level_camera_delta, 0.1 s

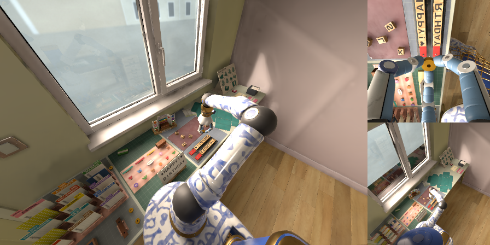R 134 625 564, 1 100 0, 26 0 -96, 18, tips 0 -18 146, 15 9 146, -14 8 145. Base. Head -46 44. Camera 1609, 0 69 72, 100 0 0

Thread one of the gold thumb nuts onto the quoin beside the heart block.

R498499500500500500485t501510495i484489490m512495494 B518535501
